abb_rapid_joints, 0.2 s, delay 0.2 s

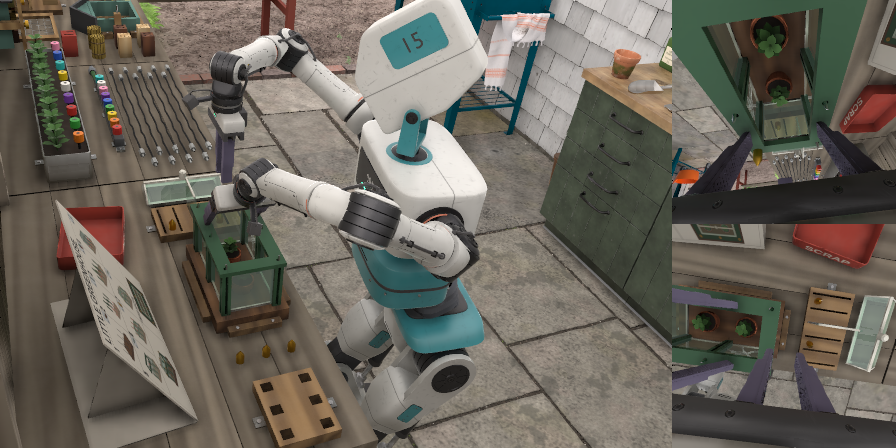R joints 125 35 -101 92 -61 99 -133, 445 -165 221, 1 0 -100, 17 -99 1, 34. L joints 130 25 -120 105 -41 36 -25, 439 -60 173, 11 -62 -77, 99 17 0, 100. Torso joints 298. Base. Camera 614 1207 1079, -26 -77 -58, -96 24 11
T_ROB_R: MoveAbsJ [125.3,34.9,-100.8,92.4,-61.5,98.7,-132.7], vmax, fine, tool0;
T_ROB_R: g_MoveTo 33.8;
T_ROB_L: MoveAbsJ [130.0,25.1,-119.9,105.5,-40.8,35.6,-24.6], vmax, fine, tool0;
T_ROB_L: g_MoveTo 99.7;
Set_torso [298.5];
Set_base [0.0,0.0,0.0];

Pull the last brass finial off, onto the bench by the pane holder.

T_ROB_R: MoveAbsJ [125.2,36.2,-99.8,104.6,-59.8,94.2,-122.6], vmax, fine, tool0;
T_ROB_L: MoveAbsJ [129.7,24.0,-121.0,105.6,-41.6,35.1,-24.3], vmax, fine, tool0;
